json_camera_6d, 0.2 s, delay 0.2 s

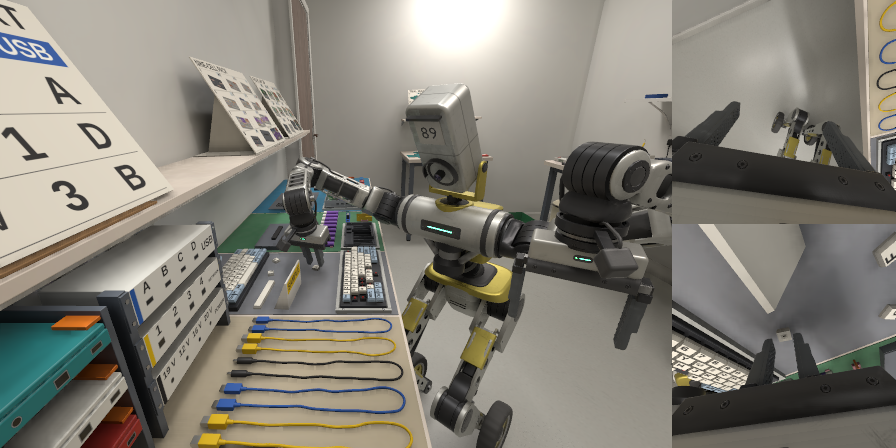R -60 105 891, 17 77 62, -92 -11 39, 25. L 314 134 428, 4 94 35, -82 -17 54, 110. Base. Camera 1239, -4 -94 -35
{"right": {"position": [-0.060, 0.105, 0.891], "rotation": [-0.364, 0.633, -0.683, -0.915, -0.107, 0.389], "gripper": 0.025}, "left": {"position": [0.314, 0.134, 0.428], "rotation": [-0.570, 0.308, -0.762, -0.821, -0.174, 0.544], "gripper": 0.110}, "base": [0.000, 0.000, 0.000]}

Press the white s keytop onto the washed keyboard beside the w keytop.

{"right": {"position": [-0.059, 0.119, 0.896], "rotation": [-0.365, 0.639, -0.677, -0.915, -0.111, 0.389], "gripper": 0.025}, "left": {"position": [0.314, 0.134, 0.428], "rotation": [-0.570, 0.308, -0.762, -0.821, -0.174, 0.544], "gripper": 0.110}, "base": [0.000, 0.000, 0.000]}
